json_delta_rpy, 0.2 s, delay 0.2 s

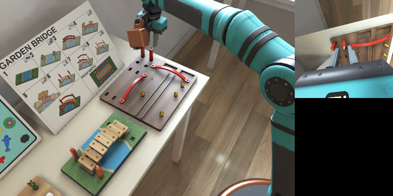R 707 -459 116, 1 1 -100, -98 21 -1, 26. Camera 427 311 786, 22 -58 -79, -93 -35 -1

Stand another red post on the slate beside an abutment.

{"arm": {"position": {"x": -0.3, "y": 0.7, "z": -4.6}}}
